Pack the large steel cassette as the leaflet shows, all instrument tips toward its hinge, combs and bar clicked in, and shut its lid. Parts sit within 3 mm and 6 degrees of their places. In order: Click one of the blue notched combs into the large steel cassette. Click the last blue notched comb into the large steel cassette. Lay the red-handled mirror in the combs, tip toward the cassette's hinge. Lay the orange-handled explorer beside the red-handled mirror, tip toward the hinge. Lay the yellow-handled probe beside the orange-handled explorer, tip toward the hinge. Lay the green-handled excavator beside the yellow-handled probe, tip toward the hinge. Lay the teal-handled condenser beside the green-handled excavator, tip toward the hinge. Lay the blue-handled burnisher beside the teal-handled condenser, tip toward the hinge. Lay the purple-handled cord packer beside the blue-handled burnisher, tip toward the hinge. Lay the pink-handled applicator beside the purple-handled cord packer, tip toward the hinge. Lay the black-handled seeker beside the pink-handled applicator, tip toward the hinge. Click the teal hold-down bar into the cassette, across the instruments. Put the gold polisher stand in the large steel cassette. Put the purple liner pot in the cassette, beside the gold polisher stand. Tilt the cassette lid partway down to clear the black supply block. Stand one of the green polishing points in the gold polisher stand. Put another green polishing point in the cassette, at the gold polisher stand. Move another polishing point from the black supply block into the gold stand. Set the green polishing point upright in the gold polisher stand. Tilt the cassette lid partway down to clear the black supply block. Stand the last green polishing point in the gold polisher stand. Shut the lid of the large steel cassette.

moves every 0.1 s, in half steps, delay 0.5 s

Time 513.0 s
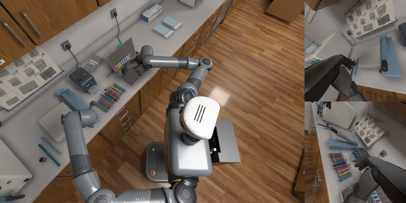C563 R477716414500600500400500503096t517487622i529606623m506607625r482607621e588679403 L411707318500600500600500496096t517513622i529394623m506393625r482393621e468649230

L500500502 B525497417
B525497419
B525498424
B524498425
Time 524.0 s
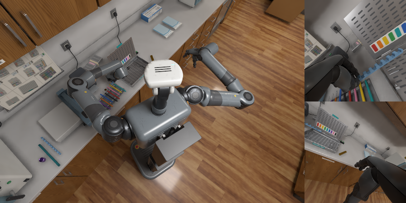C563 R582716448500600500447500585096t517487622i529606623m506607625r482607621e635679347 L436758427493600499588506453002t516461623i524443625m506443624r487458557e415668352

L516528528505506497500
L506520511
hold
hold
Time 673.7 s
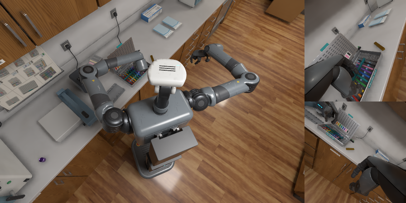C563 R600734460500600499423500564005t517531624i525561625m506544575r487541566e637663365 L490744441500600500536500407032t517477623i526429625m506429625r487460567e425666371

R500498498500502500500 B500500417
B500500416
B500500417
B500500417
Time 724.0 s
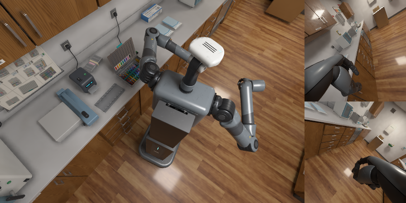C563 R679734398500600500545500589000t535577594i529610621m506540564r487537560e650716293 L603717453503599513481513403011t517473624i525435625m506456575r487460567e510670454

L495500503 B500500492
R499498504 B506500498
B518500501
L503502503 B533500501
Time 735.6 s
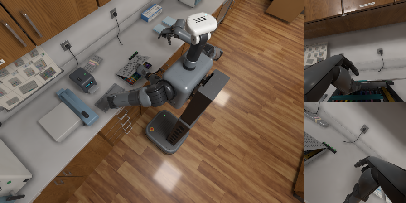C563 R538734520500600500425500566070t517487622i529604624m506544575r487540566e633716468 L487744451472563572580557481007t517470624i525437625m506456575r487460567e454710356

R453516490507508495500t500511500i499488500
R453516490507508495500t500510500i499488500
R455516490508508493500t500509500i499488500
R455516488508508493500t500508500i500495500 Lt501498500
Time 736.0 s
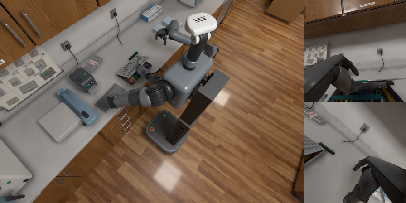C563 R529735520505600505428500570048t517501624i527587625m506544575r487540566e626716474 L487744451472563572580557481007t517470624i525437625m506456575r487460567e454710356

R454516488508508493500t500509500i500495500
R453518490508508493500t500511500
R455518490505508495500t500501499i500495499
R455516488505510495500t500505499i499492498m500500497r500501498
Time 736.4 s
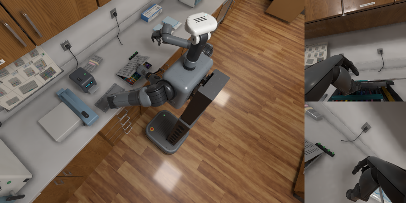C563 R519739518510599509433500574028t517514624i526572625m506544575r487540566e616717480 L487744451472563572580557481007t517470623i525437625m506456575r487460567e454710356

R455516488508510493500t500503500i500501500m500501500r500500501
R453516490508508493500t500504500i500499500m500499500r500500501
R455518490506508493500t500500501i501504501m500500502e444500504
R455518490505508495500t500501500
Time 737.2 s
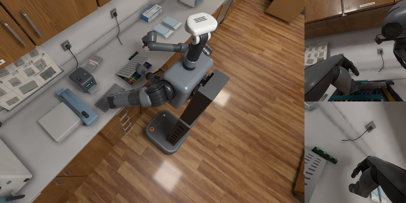C563 R500746514522596517444498583008t517528624i525561624m506544574r487540566e591722483 L487744451472563572580557481007t517470624i525437625m506456575r487460567e454710356

R453518490505510495500
R455518490506510493500
R455518490506508493500
R455518490505508495500
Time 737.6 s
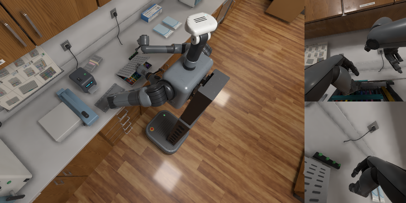C563 R490750512528594519449497586008t517529624i525563625m506544575r487540567e578722483 L487744451472563572580557481007t517470623i525437625m506456575r487460567e454710356

R455520492505508495500
R456520495505508495500
R458520495505506495500
R468520495503504497500
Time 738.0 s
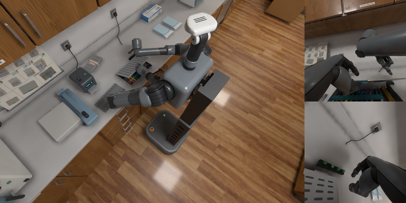C563 R480754510534592521455496589008t517529624i525563625m506544575r487540567e565721479 L487744451472563572580557481007t517470624i525437625m506456575r487460567e454710356

R480516498502504498500
R492510500 L502498500
hold
R500500500
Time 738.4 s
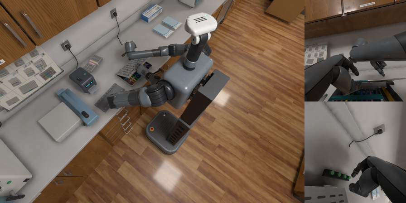C563 R471758509540589521461495592008t517529624i525563625m506544575r487540567e552718474 L487744451472563572580557481007t517470624i525437625m506456575r487460567e454710356

hold
hold
hold
L500500500
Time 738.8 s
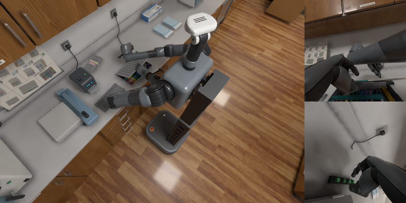C563 R466762508543588522464494593008t517529624i525563625m506544575r487540567e545716470 L487744451472563572580557481007t517470624i525437625m506456575r487460567e454710356

R502502500
R502514500500500502500
R500526500
R500530500 Lt501499500
R500526500
R500520500
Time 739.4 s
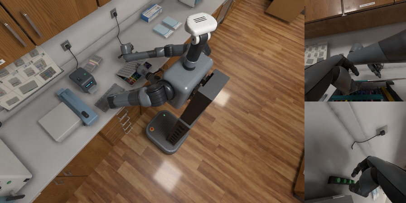C563 R466762508542588522464494593008t517529624i525563625m506544575r487540567e545716470 L487744451472563572580557481007t516470624i525437625m506456575r487460567e454710356

R500516500
R500510500
hold
hold
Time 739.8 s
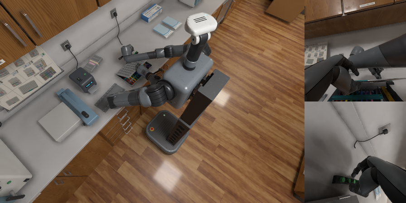C563 R466767508542588522464494593008t517529624i525563625m506544575r487540567e545717469 L487744451472563572580557481007t516470624i525437625m506456575r487460567e454710356

Rt500503500i500497500 Lt501499499
Rt500505500i500495500
hold
Rt500505500i500495500
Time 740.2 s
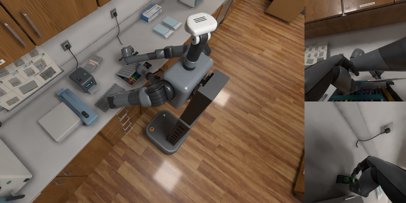C563 R466770508542588522464494593008t517529624i525563625m506544575r487540567e545718468 L487744451472563572580557481007t517470624i525437625m506456575r487460567e454710356

Rt500504500i500495500 Lt501498500
Rt500502499i500497499m500500499
Rt500502499i500497498m500500497r500500498
Rr500500497
Rm500500497
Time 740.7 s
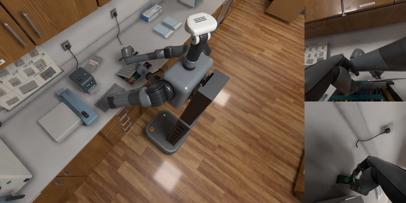C563 R466770508541588522464494593002t517533624i525559625m506544575r487540567e545718468 L487744451472563572580557481007t517470623i525437625m506456575r487460567e454710356

Rt501503499m500500498r500500498
hold
R500496498
R500484498
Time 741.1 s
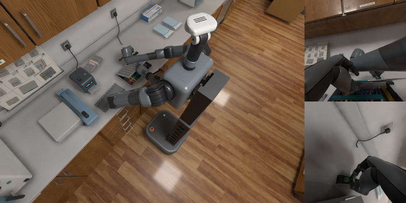C563 R466770508541588522464494593001t517534624i524558625m506544573r487540566e545718468 L487744451472563572580557481007t517470623i525437625m506456575r487460567e454710356

R502470500e507494516
R513468505500494502500e525498528
R532472511500488502500m500500499r500501499
R563480522498474502500 Lt501498500
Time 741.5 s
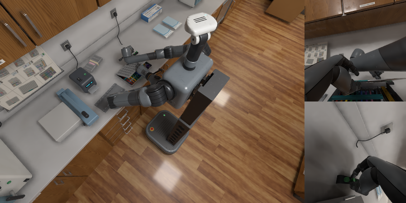C563 R466770508541588522464494593000t517534623i524558625m506544571r487540563e545718468 L487744451472563572580557481007t517470623i525437625m506456575r487460567e454710356

R587486533498462502500
R597488542498454502500
R599490544498450500500
R597492543500450498500e654466544 Lt500499500
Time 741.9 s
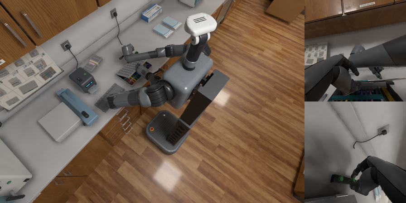C563 R467764509540589523461494592000t517534623i525558625m506544571r487540563e547718471 L487744451472563572580557481007t517470623i525437625m506456575r487460567e454710356

R593494543500450498500
R582494538500456498500
R569496531500464498500 L498496500
R549502521500474498500 L491486504498500498500
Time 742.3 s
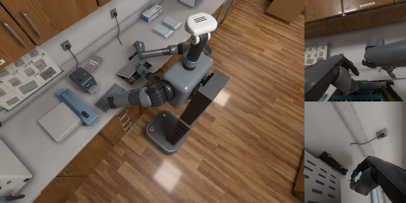C563 R485761516530590533436494576000t517534623i525558625m506544570r487541562e573721482 L487744451472563572580557481007t517469624i525437625m506456575r487460567e454710356

R528504510500484500500 L483472511497500495500
R511502504 L469456522494500490500
L456442531492500488500e476456497
L446436540490500488500e473446500
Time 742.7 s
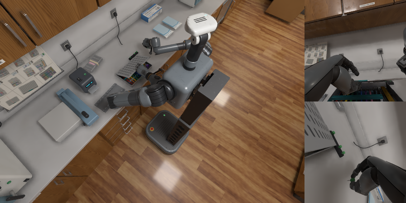C563 R504759525518589543413494549000t517534623i525558625m506544570r487541562e604711489 L487744451472563572580557481007t517470624i525437625m506456575r487460567e454710356

R500502500 L441440545490500488500t501497499e478450499
L436450550490500488500e482456500
R502500500 L434458551490500488500e485458505
L429466552490500488500e488462508
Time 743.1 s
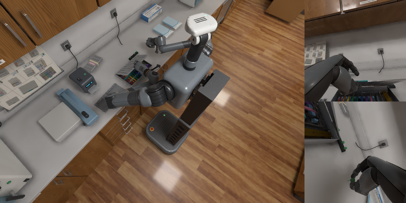C563 R509759527513588545408494540000t517534623i525558625m506544570r487541562e614705490 L483737454476567570582552479008t517471624i525437625m506456575r487460567e452707355

L427474556491500486500e491466512
L425484555491500486500e494472517
L429494552492500488500t500499500e498480520
L439502544494500490500e500486520
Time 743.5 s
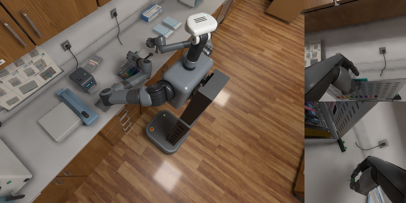C563 R509760527514588545409494540000t517534623i525558625m506544570r487541562e614705490 L470725464482574565587543475006t517469623i525437625m506456575r487460567e447696355

L452504535493500492500t499500500e502490521
L469506522e502496517
L483504513498500498500t499501500
L490504508t500501500
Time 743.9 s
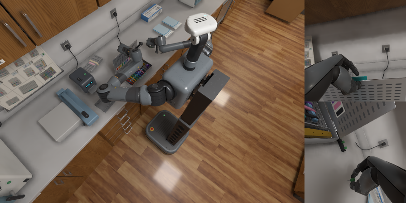C563 R509760527514588545409494540000t517534623i525558625m506544570r487541562e614705490 L454721476490580559591532472006t517469623i525437625m506456575r487460567e445689357

L489502506t500504500i500498500
R498500500 L493502503500500500500
Li500498500
hold
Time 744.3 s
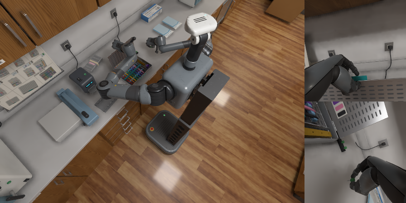C563 R509760527514588545409494540000t517534623i525558625m506544570r487541562e614705490 L445722483494583556592526471006t517469623i525437625m506456575r487460567e445686361

hold
hold
L498484502
L495468505
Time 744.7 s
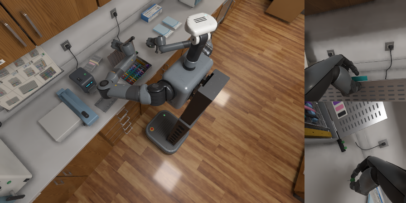C563 R509760527514588545409494540000t517534623i525558625m506544570r487541562e614705490 L444722484495583556592525471010t517472623i525436625m506456575r487460567e445686362

L492456507
L493452503498502500500e495470503
L493452484494510501500e490460481
L493456458489518504500e486458452
L487452428486524507500e486452423
L482444404482524508500e491440400
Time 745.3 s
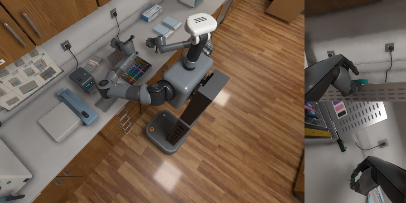C563 R509760527514588545409494540000t517534623i525558625m506544570r487541562e614705490 L443719485495583556592525471011t517473623i525435625m506456575r487460567e445685362

L482442394480522508500e500434394
L484444394480518506500e512434396
L484444392481512504500e524434399
R502498500 L486444395483506504500e533438403
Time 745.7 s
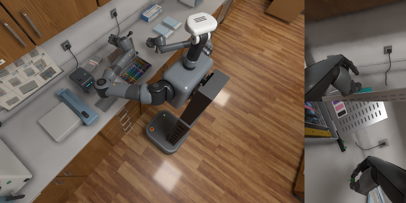C563 R509760528514589544409494540000t517534623i525558625m506544570r487541562e614705490 L441709481498585552590525463011t517473623i525435625m506456575r487460567e443678358

R493488494500494498500 L486444393483502504500
R481480484500488498500 L486444393481498502500
R459480462498474500500 L484444392482496500500
R439488442498462500500 L484444392482492500500
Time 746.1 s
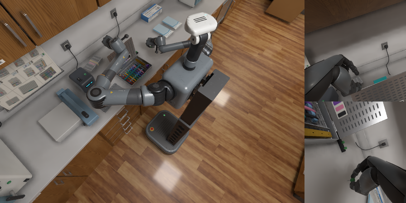C563 R509760527514588545409494540000t517534623i525558625m506544570r487541562e614705490 L437698459499591541581525446011t517473623i525435625m506456575r487460567e443664336

R426498433498454500500 L482444392482488500500
R423506430498448500500 L482444392484484499500
R426514433500448500500 L482444394484482497500
R432520434500448502500e461498512 L482444396483478494500
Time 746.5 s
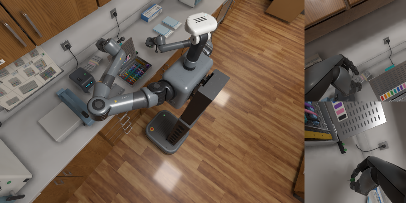C563 R507757526512588545407495536000t517534623i525558625m506544570r487541562e613704490 L434686436497596529579520442011t517473623i525435625m506456575r487460567e452652315

R445524443500454502500e463496510 L479444397483476494500
R457528454500460502500e468498507 L475446398485474495500
R474526470500474502500e481502502 L472454412487474493500
R488522481500486502500 L471464428490476492500
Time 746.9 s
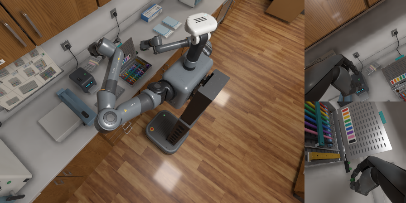C563 R492757512498589546400496503000t517534623i525558625m506544570r487541562e606705493 L430674412495598518584514447011t517473623i525435625m506456575r487460567e465645300

L471480453493482494500
R500506498498498502500 L476492478497488497500
L485498493
R502500502500500500500 L494500499
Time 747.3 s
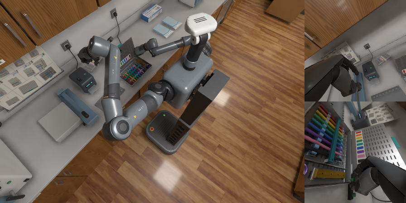C563 R478762500482588543405495469000t517534623i525558625m506544570r487541562e597705495 L426662389496600506592506461011t517473623i525435625m506456575r487460567e476643292

R500498500
hold
L500500498
hold
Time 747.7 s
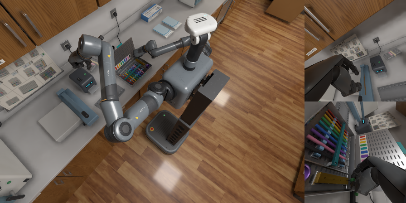C563 R477764497478588541407494463000t517534623i525558625m506544570r487541562e596706494 L420657378500600501596500473011t517473623i525435625m506456575r487460567e477643291

hold
R500502502499500504500
R500502502499500506500
R498504502498502508500
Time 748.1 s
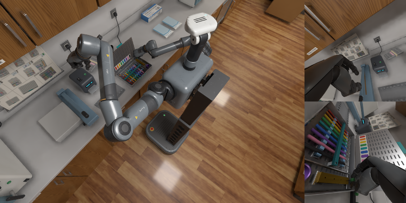C563 R477764497478588541407494463000t517534623i525558625m506544570r487541562e596706494 L420657378500600501597500474011t517473623i525435625m506456575r487460567e476643292

R498506502499502506500
R500508500
R500504500
R500504500
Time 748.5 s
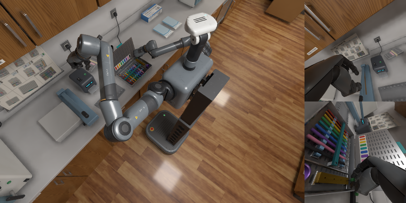C563 R477765497476588541407492463000t517534623i525558625m506544570r487541562e596706494 L419658378500600501597500474011t517473623i525435625m506456575r487460567e476643292

R500504500
R502506500
R502506500
R500508500
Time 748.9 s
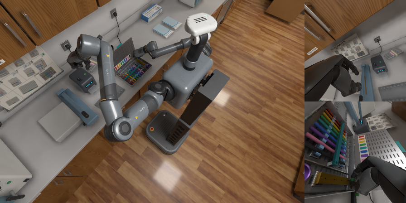C563 R476766497474588541407489464000t517534623i525558625m506544570r487541562e597708493 L420657378500600501597500474011t517473623i525435625m506456575r487460567e476643292

R500508500
R500508500
R500506500
hold
